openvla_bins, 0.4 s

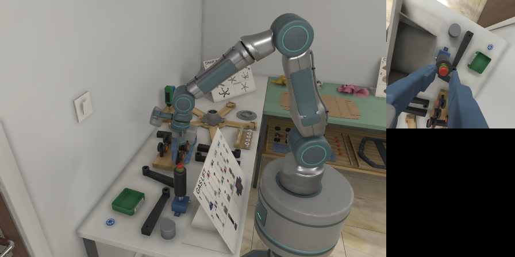R -63 112 1078, -13 84 53, -98 -20 7, 31. Base. Camera 908, 1 -86 -52

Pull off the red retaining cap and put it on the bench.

129 144 138 128 128 128 88 128 128 128
